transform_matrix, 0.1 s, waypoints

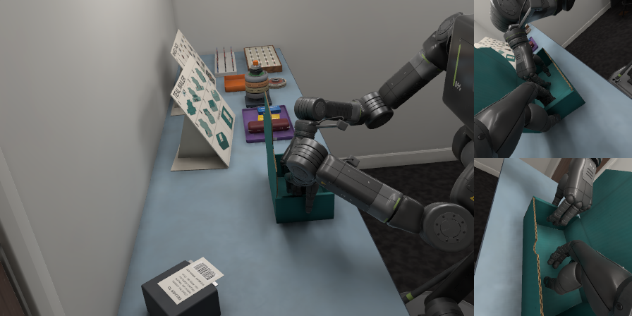R 471 -27 919, -2 -3 -100, 48 87 -4, 24, tips 15 27 125, 23 66 126, 6 66 126, -9 40 66, -21 39 59. L 468 114 948, 0 1 -100, -3 100 1, 7, tips 15 -37 124, 23 -59 124, 6 -59 124, -10 -44 56, -22 -42 51. Base. Camera 558 1051 1617, 8 -87 -48, -100 -4 -8
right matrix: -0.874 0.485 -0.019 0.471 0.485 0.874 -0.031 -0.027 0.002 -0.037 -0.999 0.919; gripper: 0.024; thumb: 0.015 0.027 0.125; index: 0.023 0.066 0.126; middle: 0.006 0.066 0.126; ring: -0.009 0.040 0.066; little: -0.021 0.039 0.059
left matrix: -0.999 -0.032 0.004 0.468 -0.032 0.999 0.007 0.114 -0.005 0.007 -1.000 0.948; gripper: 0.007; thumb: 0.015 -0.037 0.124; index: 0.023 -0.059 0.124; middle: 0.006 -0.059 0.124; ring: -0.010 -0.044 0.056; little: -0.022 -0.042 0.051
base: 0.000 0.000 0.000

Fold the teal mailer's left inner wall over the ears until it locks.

right matrix: -0.879 0.477 -0.017 0.487 0.477 0.878 -0.030 -0.021 0.001 -0.035 -0.999 0.909; gripper: 0.025; thumb: 0.015 0.027 0.124; index: 0.024 0.067 0.125; middle: 0.006 0.066 0.125; little: -0.021 0.039 0.058
left matrix: -0.999 -0.040 0.001 0.469 -0.040 0.999 0.009 0.115 -0.001 0.009 -1.000 0.947; gripper: 0.000; thumb: 0.014 -0.048 0.120; index: 0.023 -0.056 0.123; middle: 0.006 -0.058 0.123; ring: -0.010 -0.044 0.057; little: -0.021 -0.041 0.052
